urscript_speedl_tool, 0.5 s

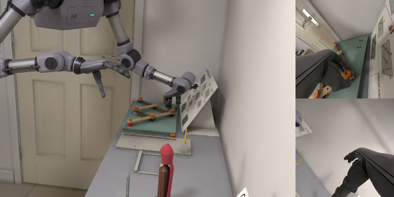R -102 344 1188, 65 71 -27, 75 -64 14, 96, tips 15 -12 123, 26 105 124, 5 106 125, -16 106 122, -40 102 103. L 176 624 1741, -1 100 0, 62 1 -78, 28, tips 15 -25 124, 22 -69 125, 5 -69 125, -11 -40 66, -27 -38 59. Base. Camera 690, 2 31 95, 100 -6 0

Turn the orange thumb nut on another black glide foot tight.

speedl(in_tool([0.000, 0.000, 0.000, 0.00, 0.00, 0.00]), a=5) # right
rq_move(0) # right
set_thumb([0.000, 0.000, 0.000]) # right
set_index([0.000, 0.000, 0.000]) # right
set_middle([0.000, 0.000, 0.000]) # right
set_ring([0.000, 0.000, 0.000]) # right
set_little([0.000, 0.000, 0.000]) # right
speedl(in_tool([0.004, 0.000, -0.001, 0.00, 0.00, 0.40]), a=5) # left
rq_move(248) # left
set_thumb([0.009, -0.071, -0.027]) # left
set_index([-0.002, 0.034, -0.010]) # left
set_middle([0.000, 0.036, -0.014]) # left
set_ring([0.001, 0.001, -0.005]) # left
set_little([0.001, 0.000, -0.006]) # left
set_base([0.000, 0.000, 0.000])
